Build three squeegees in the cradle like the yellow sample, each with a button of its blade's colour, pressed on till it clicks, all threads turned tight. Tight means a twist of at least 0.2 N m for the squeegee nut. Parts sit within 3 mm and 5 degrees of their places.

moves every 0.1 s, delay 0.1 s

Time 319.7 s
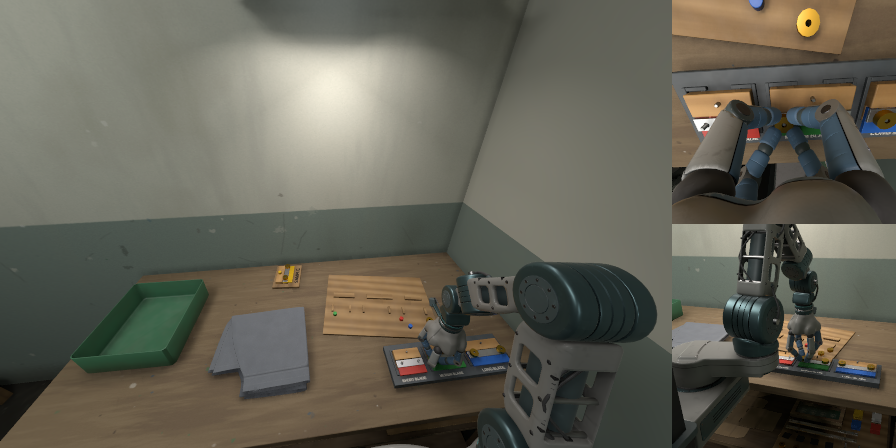C532 R578679345500600501574500433017t500482657i518500656m500518657r482500656e576558298

Rt500499500i501500500m500501500r499500500
Rt500497500i503500500m500503500r497500500
R500500499t500496500i504500500m500505500r495500500
Rt500494500i506500500m500507500r493500500
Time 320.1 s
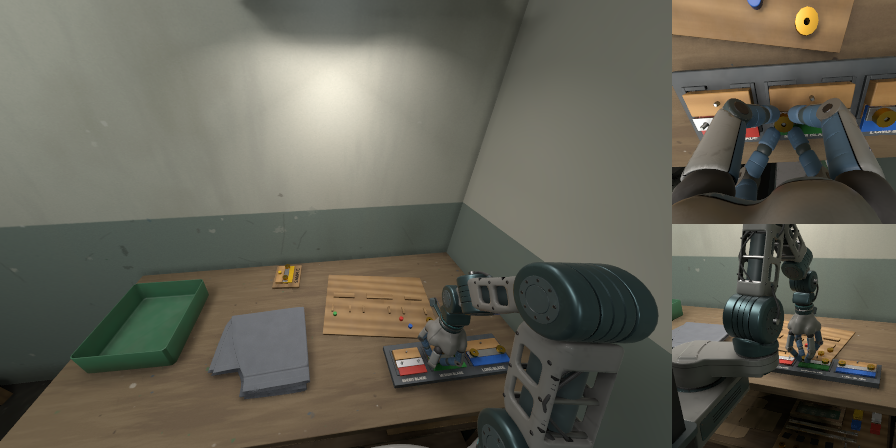C532 R579678345500600500574500432024t500478657i522500657m500521657r479500656e576558298

Rt500494500i506500500m500505500r494500501
Rt500497500i503500500r497500501
R500498501
R500491502500498500500
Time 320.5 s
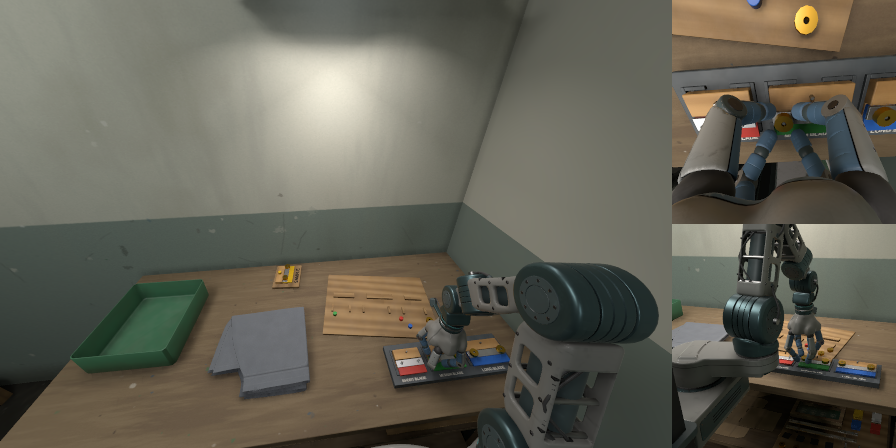C532 R578678345500600500574500432034t500473657i526500657m500526657r473500657e576558298

R501485505500493500500
R503487510500480500500
R504493515500466500500
R504497518499459500500
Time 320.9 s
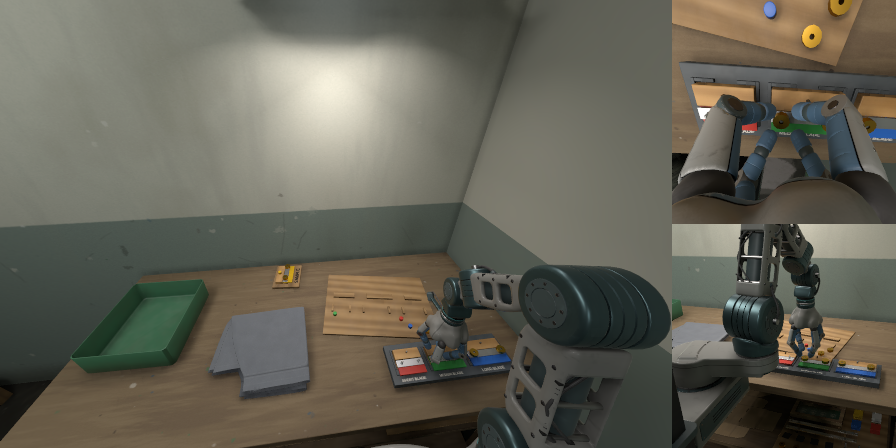C532 R580673349500600500590500456034t500473657i526500657m500526657r473500657e576558297

R505498518500458500500
R505498518500459500500
R505499518500459500500
R505500519500458500500
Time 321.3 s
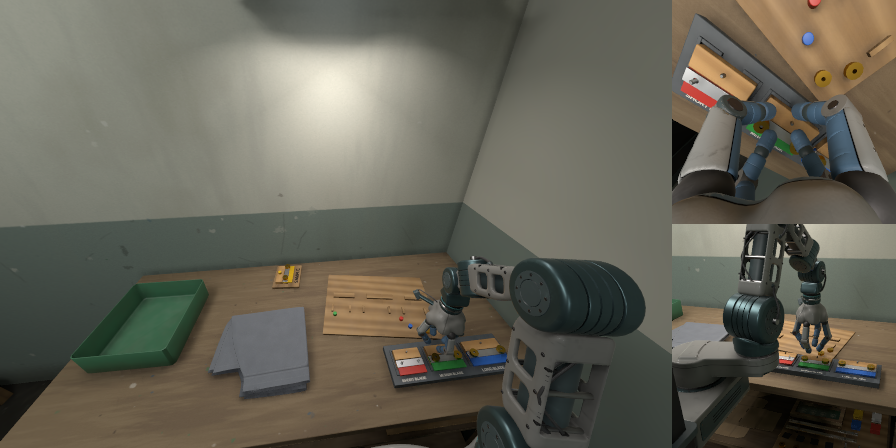C532 R582672357500600500599500515034t500473657i526500657m500526657r473500657e577559303

R505500519500458500500
R505499518501458500500
R505500518501458500500
R505500518500459500500
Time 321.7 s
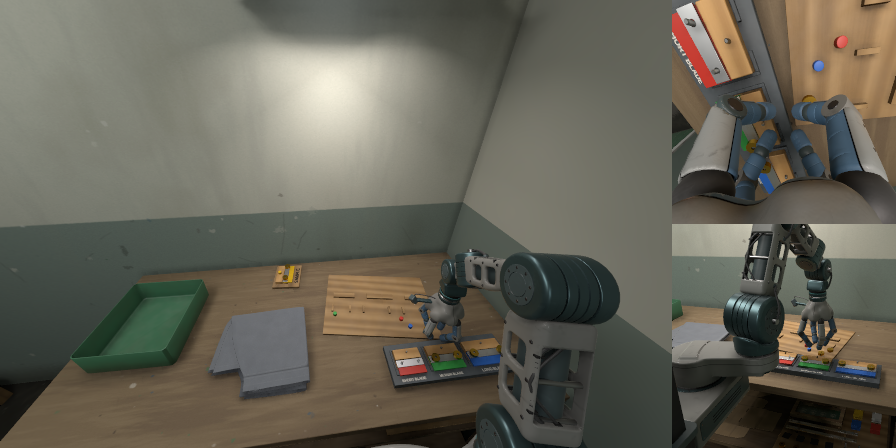C532 R584672364499600500571500570034t500473657i526500657m500526657r473500657e578562308

R505500519500459499500e503509511
R504501518501458499500
R505501517501458500500
R505502518500458500500
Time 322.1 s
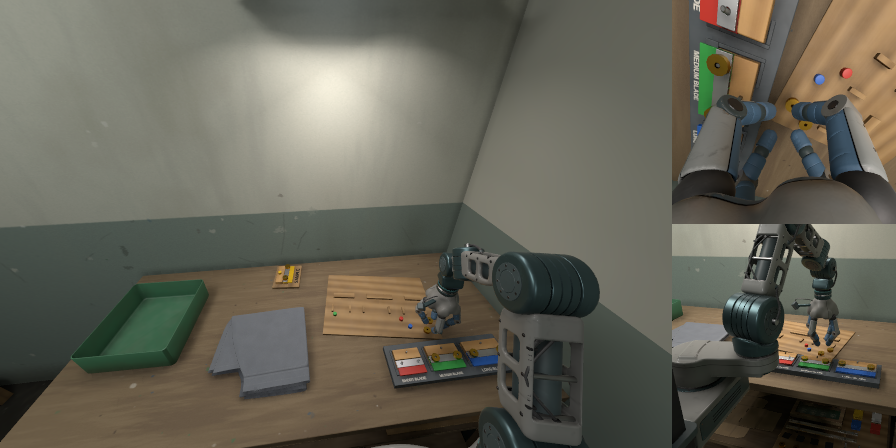C532 R586673372500600500518500598034t500473657i526500657m500526657r473500657e580566314

R505503519500458500500
R504504518500459500500
R504506517500461500500
R504510515501471500500
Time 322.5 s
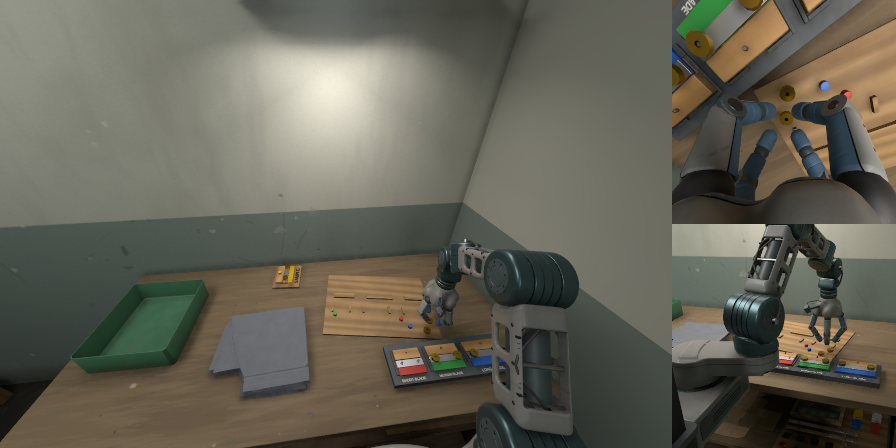C532 R588674379499600500466500594034t500473657i526500657m500526657r473500657e580569318

R503512511501482500500
R502508506
R501503502500498499500
hold
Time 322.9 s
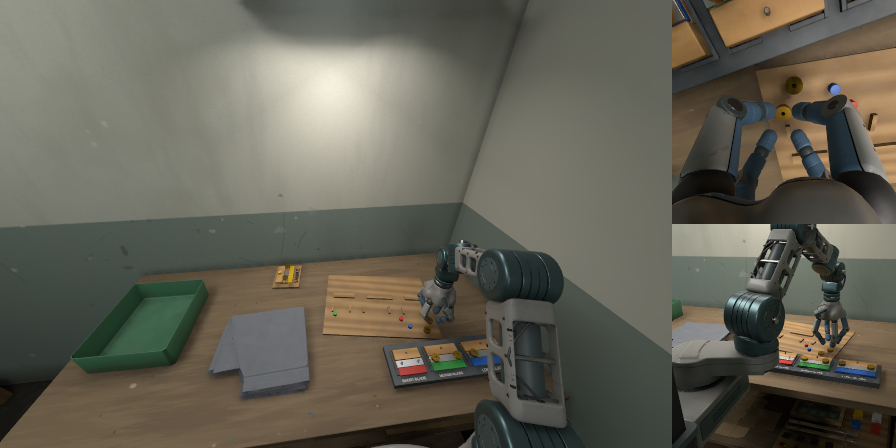C532 R589678383500600500445500583034t500473657i526500657m500526657r473500657e581573324

hold
R500500500
R500504500500501500500t500502499i497500499m500496499r504500499
R500511500500503500500t500509496i486500494m500485494r515500494
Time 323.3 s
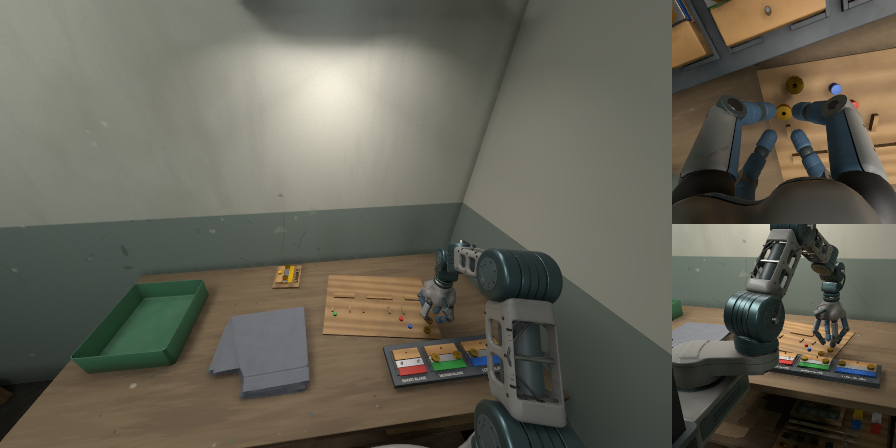C532 R589679383500600500445500584033t500474657i526500657m500526657r474500657e581573324

R499515500500504500500t500504499i495500498m500494498r506500498
R499515500500504500500t500510496i485500493m500485493r515500493
R500512500t500498501i502500501m500501501r499500501
R500509500t500505498i492500497m500492496r509500496e502508501
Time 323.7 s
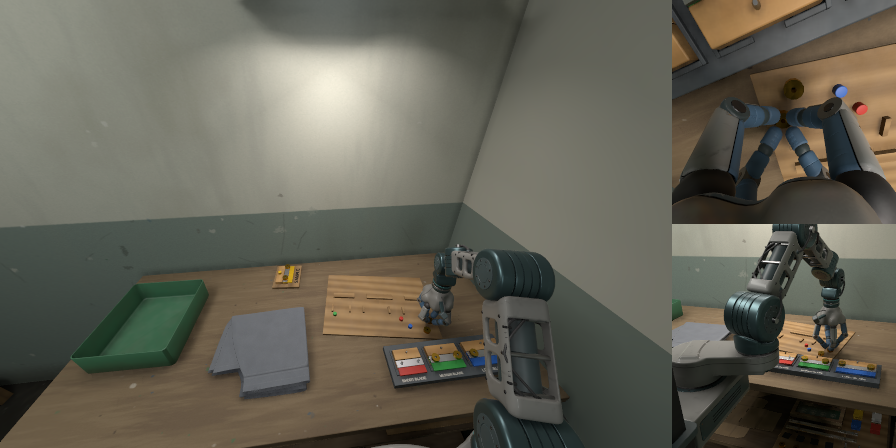C532 R589684383500600500449500586013t500482654i515500652m500514653r486500653e581575326

R500505500t500494503i510500505m500511505r489500505e501505500
R500505500t500495503i511500506m500513506r487500506
Rt500493504i514500507m500516507r484500507
Rt500497502i508500504m500512505r485500506
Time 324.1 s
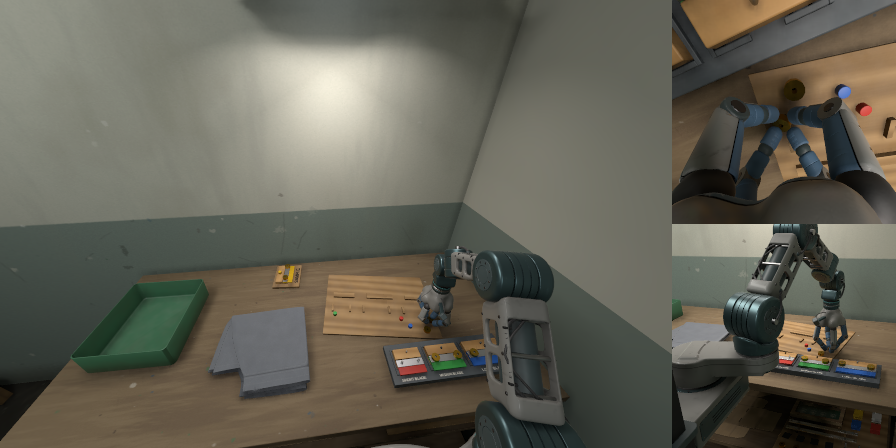C532 R589686383500600500449500586028t500476657i524500657m500523657r477500657e581576327

Rt500499500i501500501m500502501r496500502
Rr501500500
R500499500i498500499
R500493499m500498499
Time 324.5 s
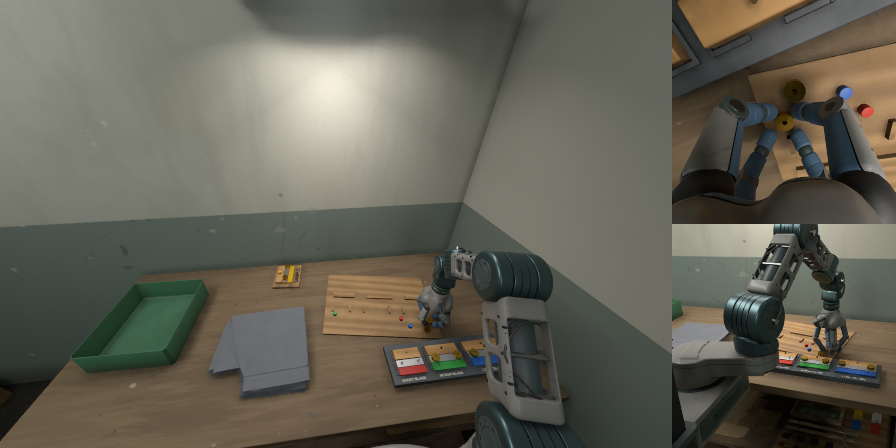C532 R589686383500600500449500586032t500475657i525500658m500526658r474500658e581576327

R499486500r502500499
R500482500r502500499
R500483500t500501500
R500490500
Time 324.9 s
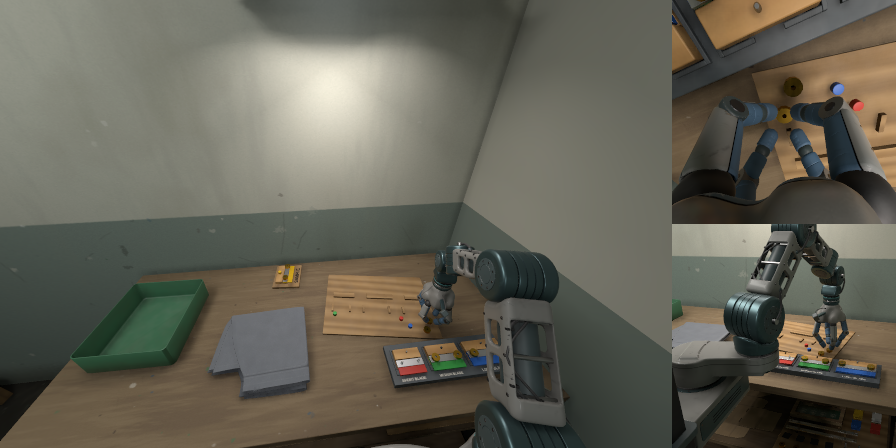C532 R589679383500600500449500586030t500476657i524500658m500525658r475500658e581573324

Rm500499500
hold
hold
R499506499500504500500
R499513499500508500500
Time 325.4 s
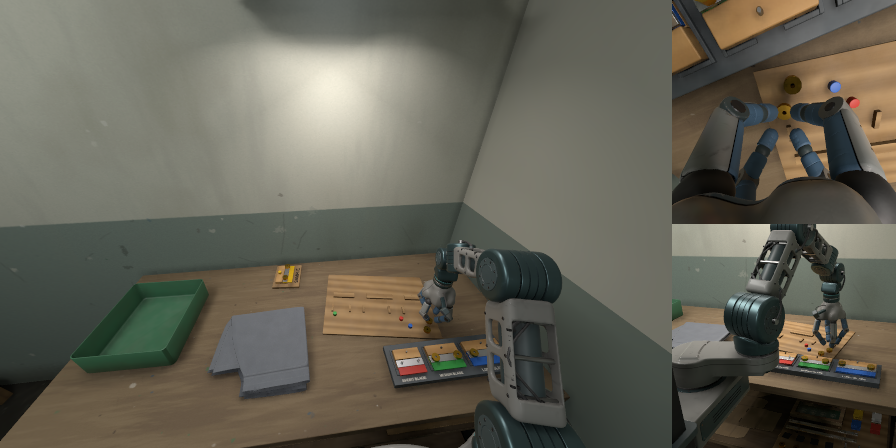C532 R589678383500600500449500586029t500476657i524500658m500524658r476500658e581573324

R499515498500508500500
R499513499500505500500
R499509499
R500507500500501500500
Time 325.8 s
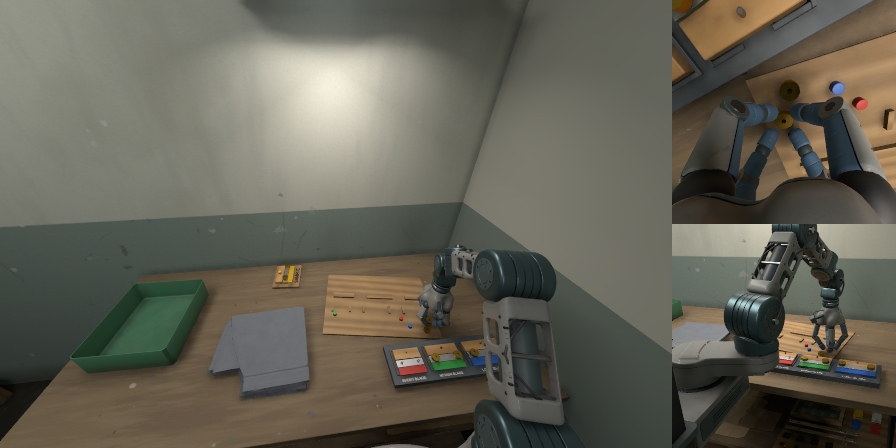C532 R588684382500600500458500591029t500476657i524500658m500524658r476500657e581575326

R500504500
hold
hold
Rt500504500i496500500m500496500r504500500
Rt500503499i494500498m500494498r505500498
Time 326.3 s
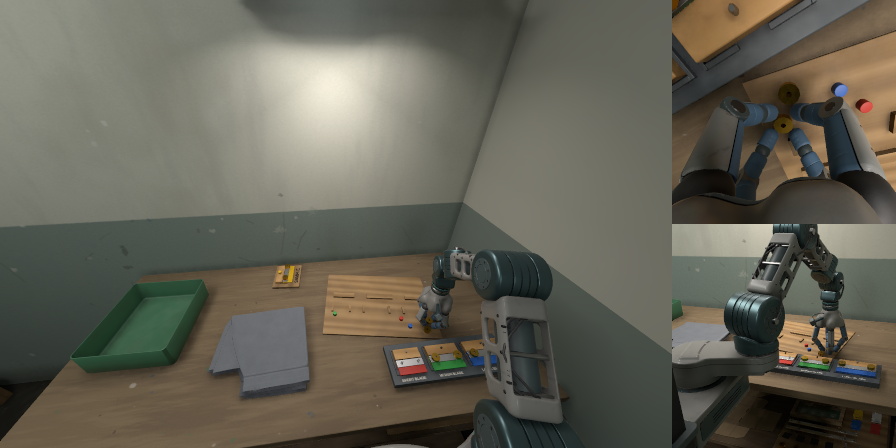C532 R588686382500600500459500591028t500476657i524500658m500524658r476500657e581575327

Rt500503500i496500500m500497500r504500500
Rt500503499i494500498m500494498r506500498
Rt500508497i489500495m500488495r512500495
Rt500511494i484500491m500483491r516500491
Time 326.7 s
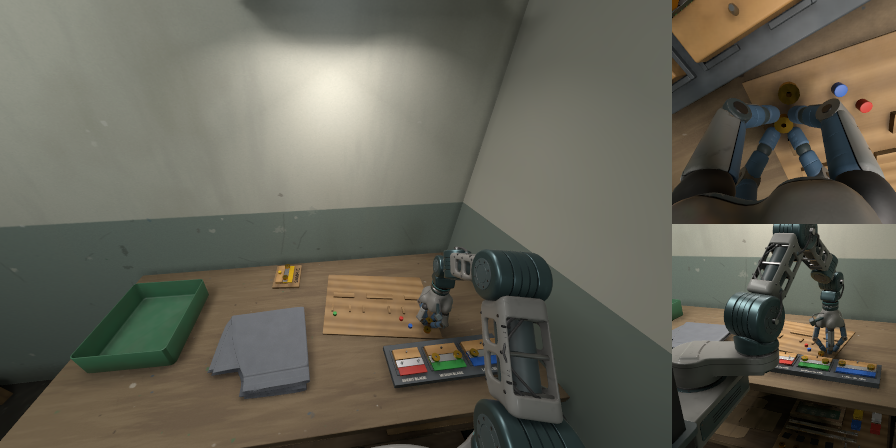C532 R588686382500600500459500591020t500480657i519500657m500519657r480500657e581575327

R500498500t500508496i487500493m500487493r513500493
R500489499t500506497i489500495m500489494r511500495
R498478497500499500500t500507497i489500494m500488494r512500494
R495474492500492500500t500508496i487500493m500487493r513500493
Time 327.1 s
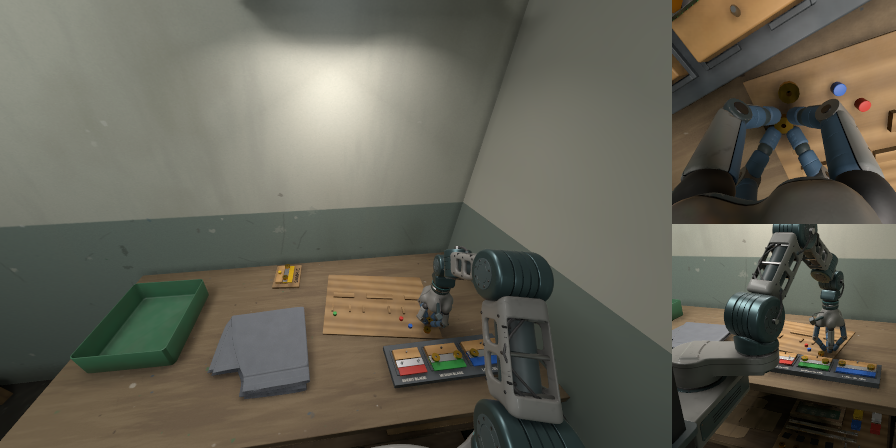C532 R588684382500600500459500591018t500481656i518500656m500518656r481500656e581574326

R491476487500484500500m500486493r514500493
R488483483500474500500
R487488480500465500500t500509496i486500493m500485492r515500493
R486493479500461500500i485500492r515500492
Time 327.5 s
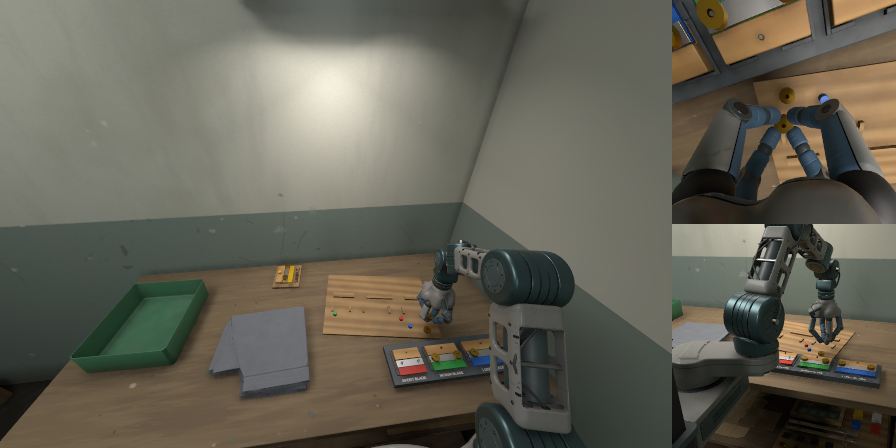C532 R584674376500600500434500575018t500481656i518500656m500518656r481500656e578567316

R486496478499461500500
R485498478499460500500e497495482
R485499478499460500500e497496482
R485500477500460500500
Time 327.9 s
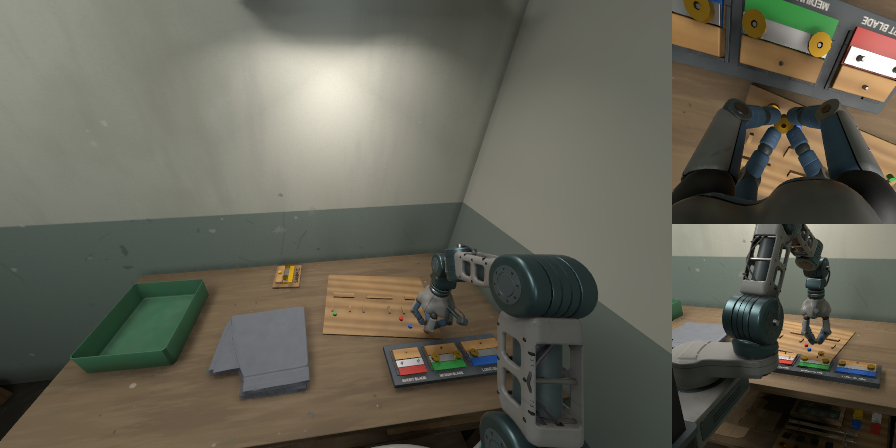C532 R578672367500600500403500526018t500481656i518500656m500518656r481500656e577564307

R484500478500461501500
R485500479499461501500
R486500478499460500500
R485500478500460500500
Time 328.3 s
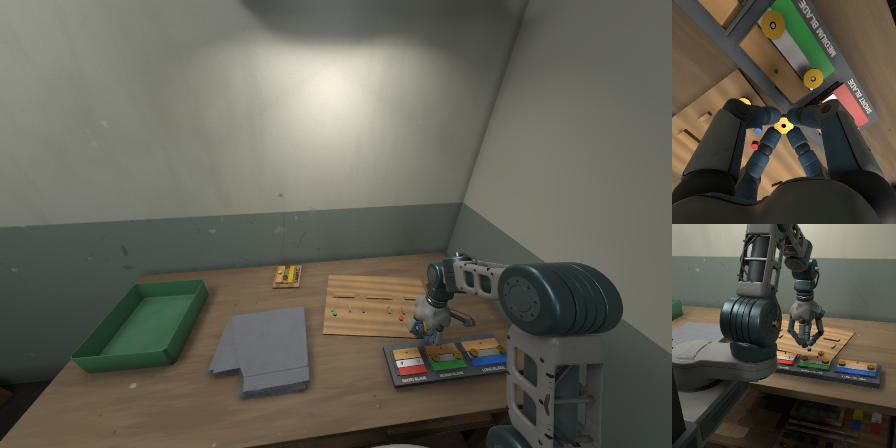C532 R571672358500600500405500468018t500481656i518500656m500518656r481500656e575561301

R485500478500461500500
R485501478500461500500
R485501478500463500500
R486502479499474500500
